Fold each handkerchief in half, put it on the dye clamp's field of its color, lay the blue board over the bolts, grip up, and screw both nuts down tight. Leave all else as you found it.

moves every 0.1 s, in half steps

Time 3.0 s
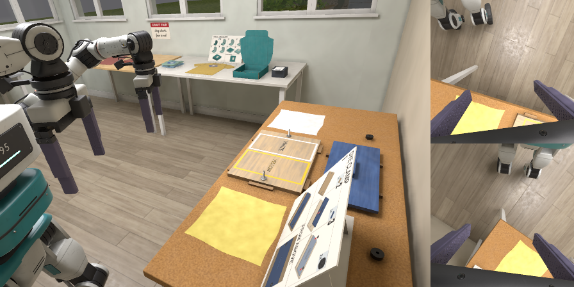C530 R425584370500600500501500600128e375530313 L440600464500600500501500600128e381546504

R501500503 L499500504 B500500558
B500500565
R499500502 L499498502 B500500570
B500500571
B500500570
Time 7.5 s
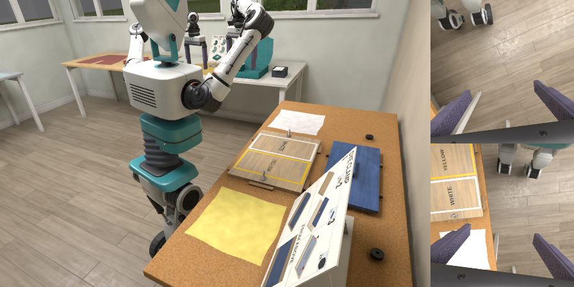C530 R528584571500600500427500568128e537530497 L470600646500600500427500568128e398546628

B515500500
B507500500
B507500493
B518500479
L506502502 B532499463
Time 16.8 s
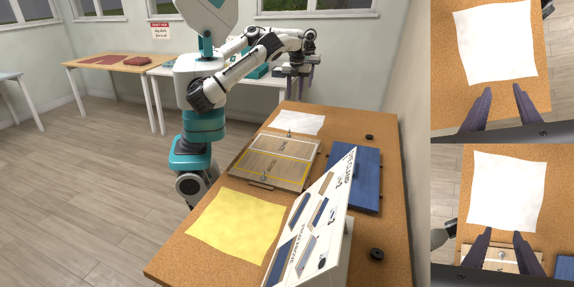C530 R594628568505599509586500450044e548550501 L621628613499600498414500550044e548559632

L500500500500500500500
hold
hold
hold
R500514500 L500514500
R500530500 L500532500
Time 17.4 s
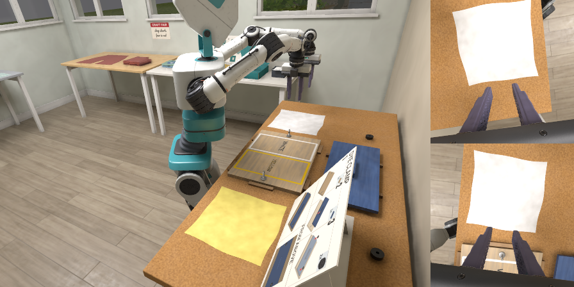C530 R594628568505599509586500450041e548551500 L621628613499600498413500550041e549560632

R502556501 L500556500
R500578500e522542494 L499576502
R499590502 L499590502e506548517
R502592501e522552498 L502594501e508554512
R500594500e520558497 L500594500
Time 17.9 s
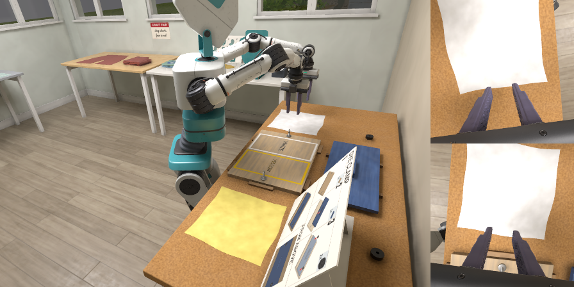C530 R594650568505599509586500450041e553562500 L621650613499600498414500550041e551570635

R500590500e519562497 L499590502
R501576498e515556495 L499578502
R502560501501498498500 L500560500
R502538501 L500538500
R500520500 L500520500
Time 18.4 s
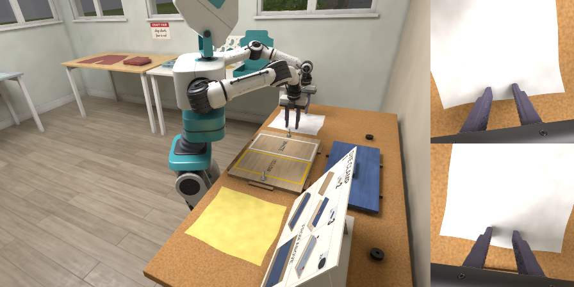C530 R595669568505599509587500451041e557575500 L621670613499600498413500550041e553580635

hold
R498502499
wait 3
R500502500 L500504500
L500508500
R500504500 L501510498
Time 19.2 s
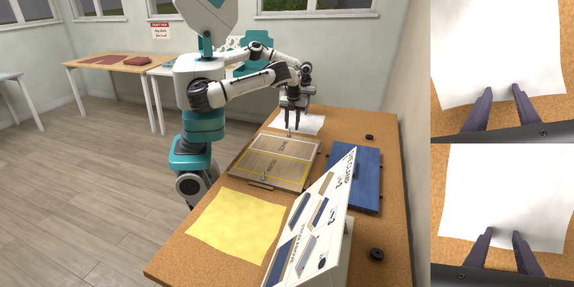C530 R594670568506599509587500451041e557576500 L621670613499600499413500550041e553580635

R501504503500500500490 L501512498500500500490
R501504503499500502490 L500512500500500500490
R502506501499500502490 L500512500500500500490
R502506501500500500490
R500506500500500500490
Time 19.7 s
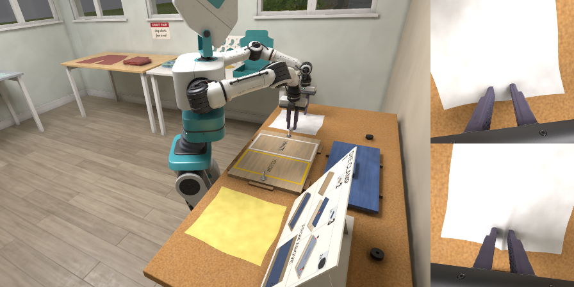C530 R594670568505599509587500450022e557576501 L621670613500600499413500550033e553580635

R500506500500500500490 L500510500499500502490
R500504500500500500490 L500510500499500502490
R503506499500500500493 L500510500497500501490
R503506499500500500494
R501506498500500500495 L497512501500500500490
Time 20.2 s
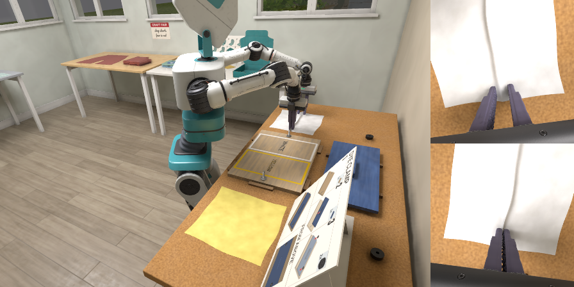C530 R594670568506599510587500450003e557576500 L621670613500600498413501550023e553580635

L498512499502500501490
L498512499499500502490
L497512501499500502500
L499512502499500502493
L499512502499500502493
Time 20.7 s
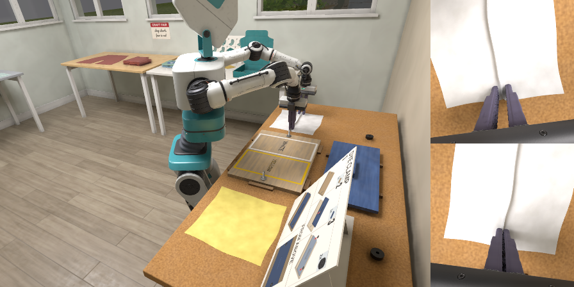C530 R594670568506599510587500450002e557576500 L621670613499600498413500550015e553580635

L499512502500500500493
R503508499
L499510502500500500494
hold
L497512501
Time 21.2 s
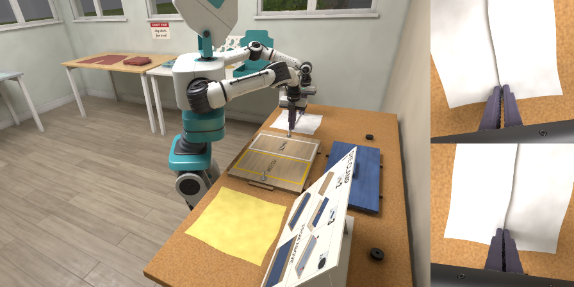C530 R594670568505599510587500450002e557576500 L621670613500600498413501549004e553580635

R501506498
L497512503501502503500
hold
hold
hold
R503508499
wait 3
R501506498
hold
hold
R502508501
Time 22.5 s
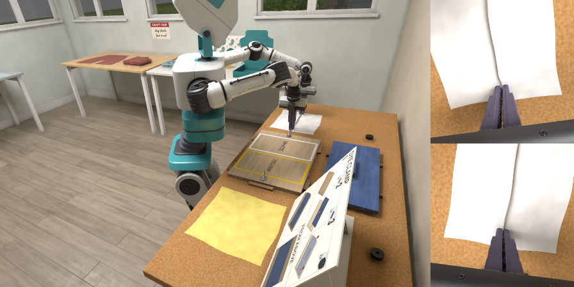C530 R594670568506599510587500450002e557576500 L621670613500600498413501550004e553580635

hold
hold
hold
R501506498
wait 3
R502508501
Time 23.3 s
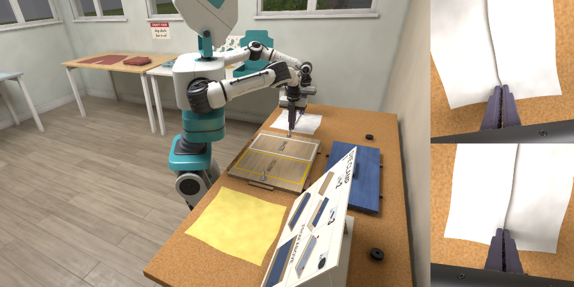C530 R594670568506599510587500450002e557576500 L621670613500600498413501550004e553580635

hold
hold
R501506498
hold
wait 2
R502508501
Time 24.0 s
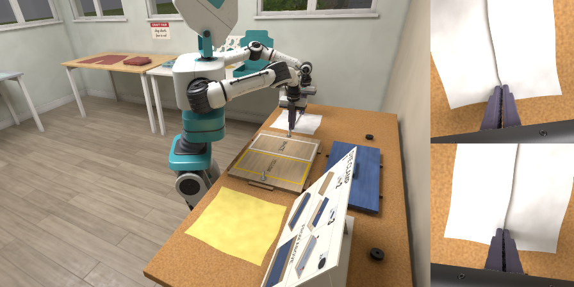C530 R594670568506599510587500450002e557576500 L621670613500600498413501550004e553580635

hold
hold
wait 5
R501492498497502501500 L499498504
R501474498 L499480504500500504500
R500444500 L501446503499500502495
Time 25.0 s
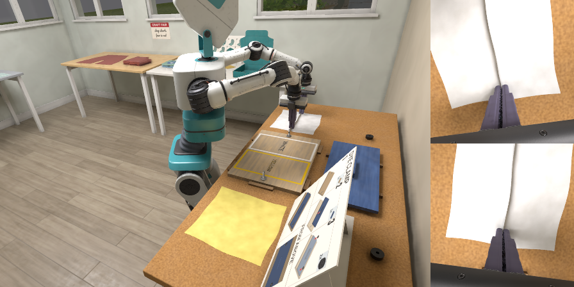C530 R595669568505600509586500450002e557574500 L621670613499600499413500550003e553579635

R498420499 L500418500
R498408499 L500408500
R500404500 L502406501
R502404501 L502404501
R501404496 L498404499501498503500
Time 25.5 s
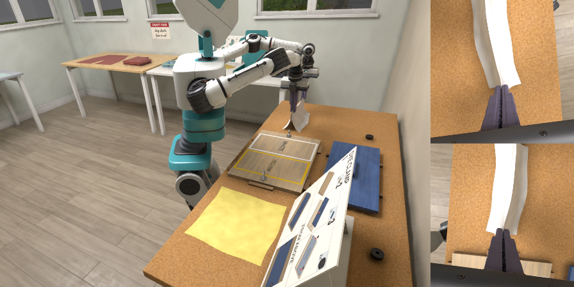C530 R594643568505599509586500450002e554562498 L621644613499600498413500550002e550568636

R502408484500492500500 L488408493502492501500e490452492
R503414471500482500500 L476414486502482501500e480448501
R506434459499474502500 L463434479500474500500e476456512
R509456452499468502500 L455456473499468502500
R511474451499466502500 L452474470499466502500
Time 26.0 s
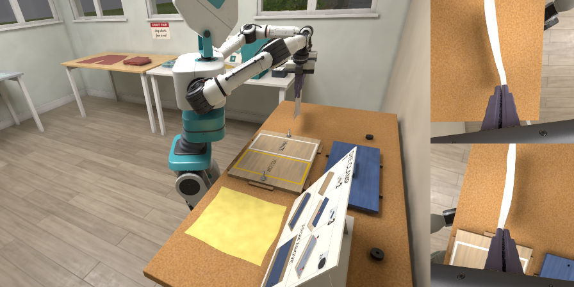C530 R596622559503599510594500467002e552554490 L613623609499600499405499533002e544556637

R510486448500464500500 L450484465500466500500
R510494452500464500500 L448492464500464500500
R512496455500466500500e503498471 L448496462499464502500
R513500458497466501500e500504472 L451500461499466502500
R512500460497466501500e503508477 L450500458499466502500
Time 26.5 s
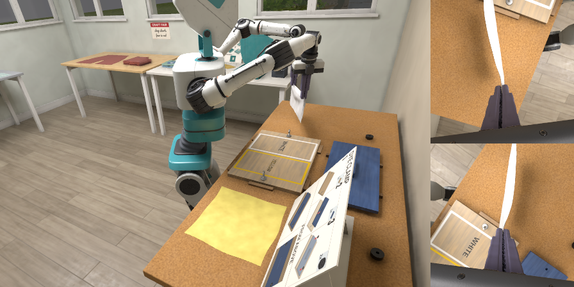C530 R599619546500599510600500500002e553554480 L599620599499600499400499500002e538550642

R512502460500466500500 L449500456500466500500
R511500461500466500500 L447498455500464500500
R510500465500466500500 L448498451499464502500
R510500470500466500500 L451500450499466502500e489474485
R510500470498466499500 L452502448500466500500e490472481
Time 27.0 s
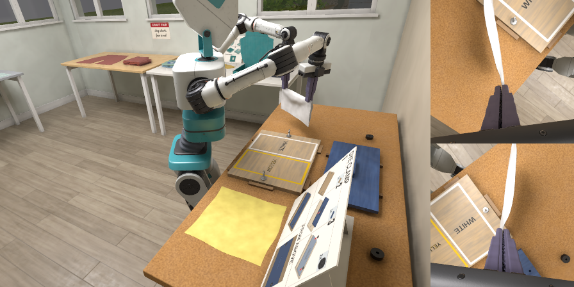C530 R602620536496599510594500533002e554557474 L585620585500600499406500467002e534543640

R510500470498466499500 L451500446500466500500e491472479
R509500473499466502500 L451498444497466501500e493472474
R507502477499464502500 L454500443499464502500
R506500479500464500500 L455500441500464500500
R505500478501466498500 L456500437500466500500
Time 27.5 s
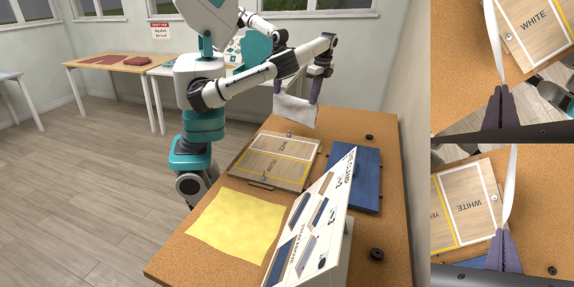C530 R604620529493599508578501563002e555559472 L572620570501600499422500437002e532535631

R502500479500466500500 L456500437499466502500
R501500481500466500500 L459500436497466501500
R502500486500468500500 L463500438498466499500
R499500487500470500500 L466498441500468500500
R497500490500476500500 L475498455500476500500e492480456
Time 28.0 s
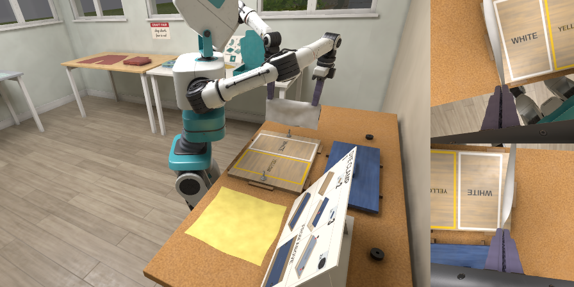C530 R605620524491599506554500584002e555561470 L561620552501600500447500415002e531528617

R499500493498486499500 L485500472500486500500e492488471
R501500498498494499500 L494500487e496496488
L499500497497498501500
R500500500 L500500500
hold
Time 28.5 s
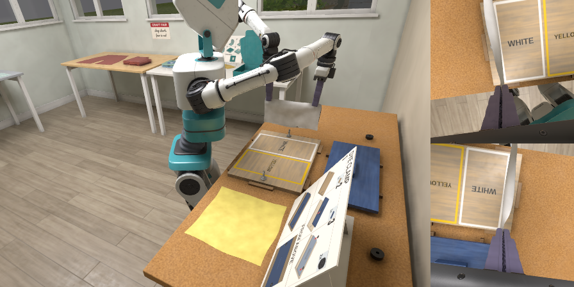C530 R604620523491600504548501588002e555561470 L559620548501600499453499412002e530527614

hold
hold
hold
hold
hold
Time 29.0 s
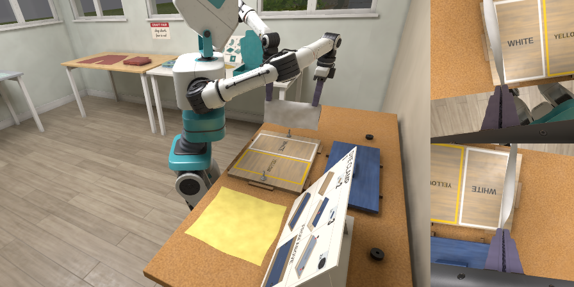C530 R604620523491600504549500587002e555561470 L559620548501600499452499412002e530527614

hold
hold
hold
hold
hold
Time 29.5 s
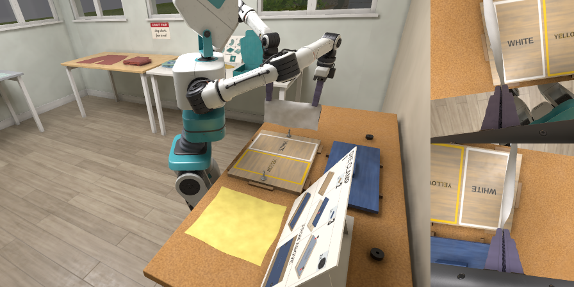C530 R604620523491600504549500587002e555561470 L559620548501600499452499412002e530527614

hold
hold
hold
hold
hold
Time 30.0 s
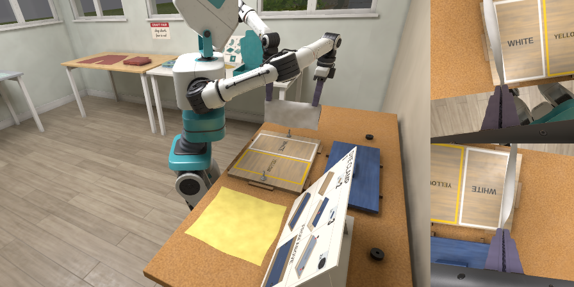C530 R604620523491600504549500587002e555561470 L559620548501600499452499412002e530527614

hold
hold
Le523520513
Le539540526
L500500500500500500500e541546527
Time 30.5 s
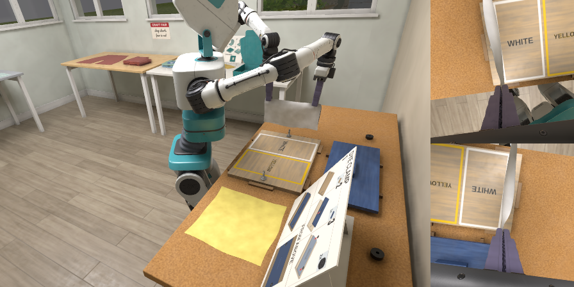C530 R604620523491600504549500587002e555561470 L559620548501600499452499412002e534531617

L500500500e540550525
Le541552521
Le538554518
R500504500502498501500 L500506500e534550512
R500516500 L498516499501502498500e524536505
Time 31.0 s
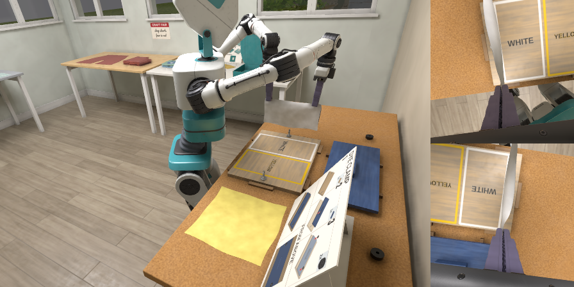C530 R604620523491599505548500588002e555561470 L559621548501600499452499412002e545545622

R499532497 L496530499e515524500
R498554495 L495552496
R495568491 L494568489
R489570480 L487570478
R481566467502500501500e495520453 L479566466
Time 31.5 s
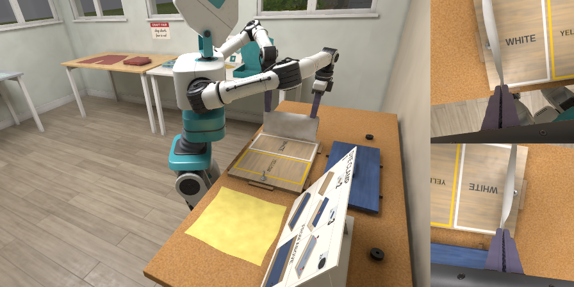C530 R603635521491599505548500588002e556567464 L557635546501600500451500413002e550552619

R475560455 L473560455
R473554450 L473554450
R472554448 L473554448
R472554448 L471554449
R472554448 L471554449
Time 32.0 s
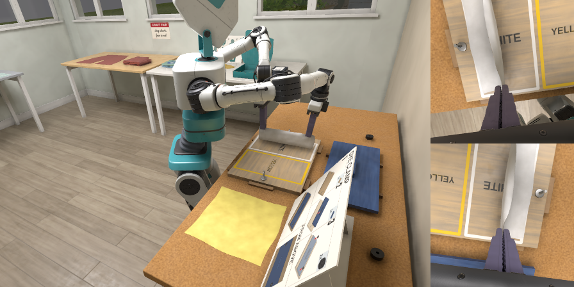C530 R595651507491599506548499588002e552573448 L549651532501600500451501413002e555558602

R471552449 L472552448
R473550450 L473550450
R477544456 L476544458
R484532470 L482532469
R490518483497500501520 L491518484498500499520
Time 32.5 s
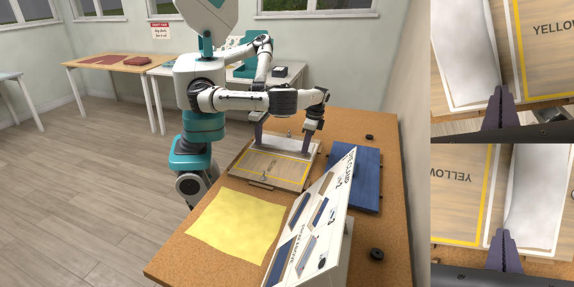C530 R589663495491599506548499588002e547578437 L543664520502600500451501413002e556565587

R497508492 L498508495
R501502498500498500500e501494503
hold
hold
hold
hold
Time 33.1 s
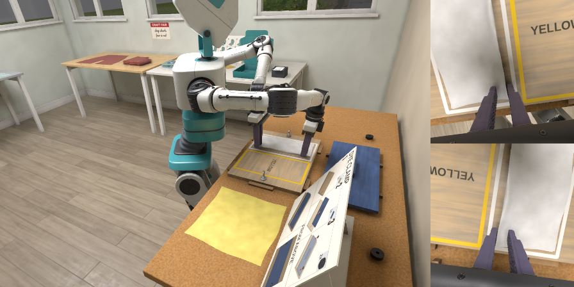C530 R588664494490599505547500588022e546578436 L542665519502600499451500413022e556565586

hold
R500482500 L500482500
R500460500 L500460500
R500432500 L500432500
R501412498500502500503 L504412501502500501503
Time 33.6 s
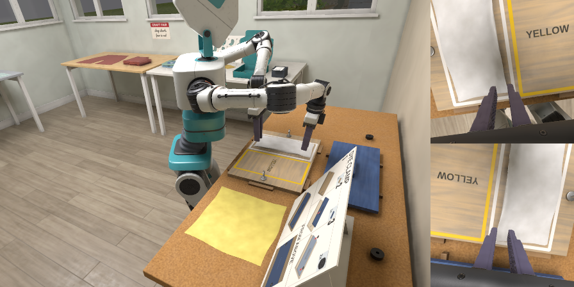C530 R588653494491599505547500588022e545574436 L542653519502600499451500413022e555561588

R504408489498512499500 L520410504500510500500
R511418478496522499507 L538418502498520499507
R516438470496528499500e485468494 L555436503499528497500
R518454466496532499510 L563452504499532497505
R519464464497534497500 L565462505497532497500
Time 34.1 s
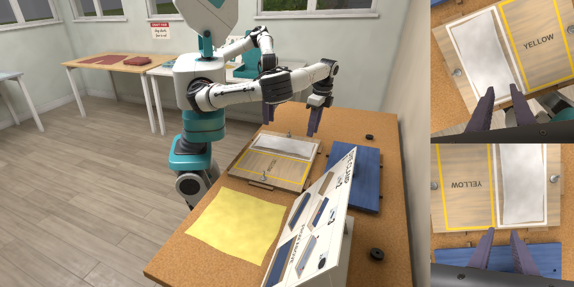C530 R592634487494600505567501574033e541565434 L555634520503600497433500426032e554556596

R519468464497534497504 L563468504497534497504
R519470463497534497500 L563470504497534497500
R519470464496534499504 L563470504497534497504
R519470464494534498500 L565470505497532497500
R516472465495532496500 L561470505497530497500
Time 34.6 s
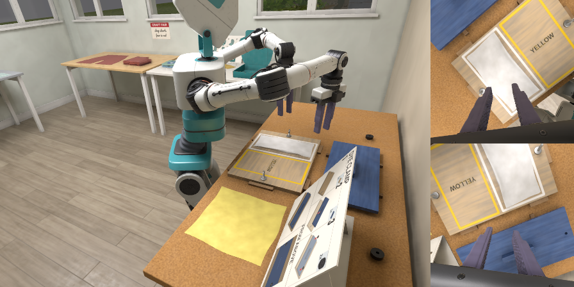C530 R597626477498600503588501548041e538562431 L573626521504600492413499451040e555558600

R513478473497524497500 L546478503497524497500
R509486482498516499500 L530486501499516497500
R506494491498508499500 L514492502498508499500
L504498500498502499503
hold
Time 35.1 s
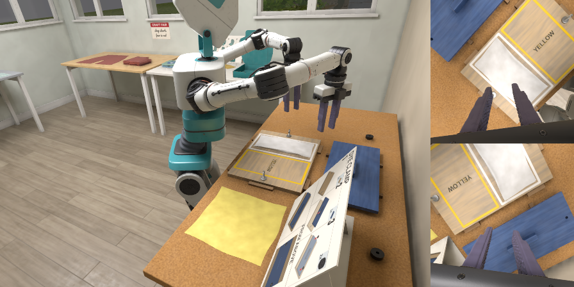C530 R599623473499600501592500538041e537561431 L579623522504599490408500461040e556560601

hold
hold
hold
hold
B500500498
B500500491
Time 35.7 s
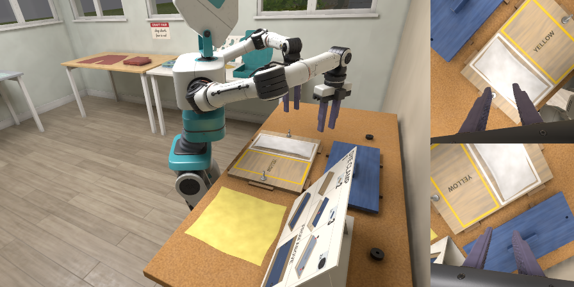C530 R599623473499600501592500538041e537561431 L579623521504599490408500461043e556560600

B500500481
B500500471
R499500497 L499500497 B500500461
B500500452
R499500497 B500500445
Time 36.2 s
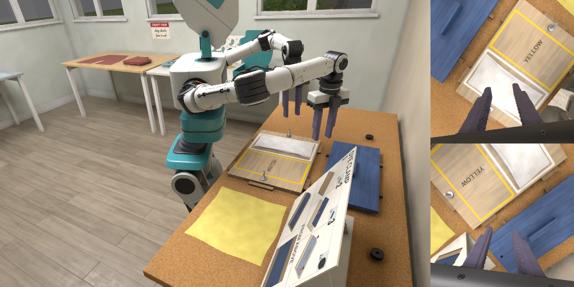C530 R587623455500600501597500524041e522561423 L575623506502599490403500475043e563560589

B500500439
R498500499500502500500 L500500500500502500500 B500500433
B500500428
L498500499 B500500425
B500500423
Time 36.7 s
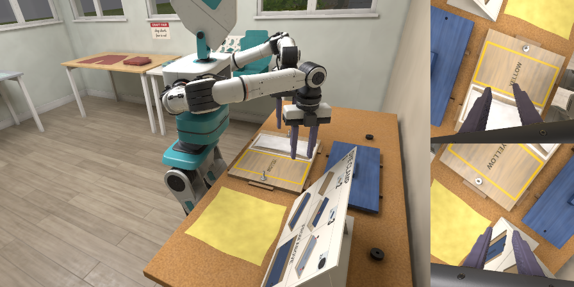C530 R559623426500600502600500496041e489561414 L561623479499599490400500503043e572560563

B500500422
B500500423
B500500425
B500500428
B500500432
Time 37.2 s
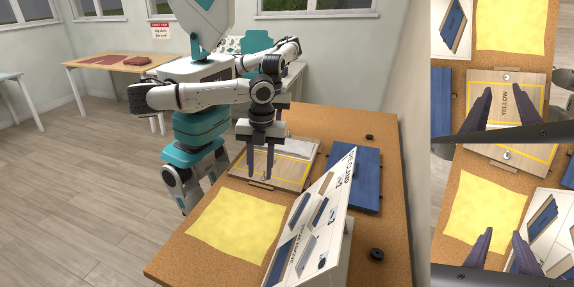C530 R523623405501600502595500468041e451561414 L539623455497599490405500532043e574560532

B500500438
B500500445
B500500453
B500500462
R502500501 B500500471
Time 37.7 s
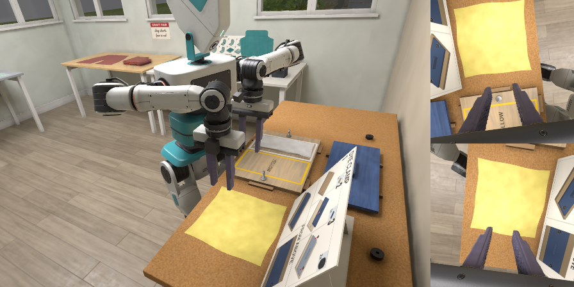C530 R497623398501600501587500450041e426561420 L522623444495599491413500549043e571560511

L502500501 B500500480
R502500501 B500500490
R504500501500498500500 L502500501500498500500
hold
hold
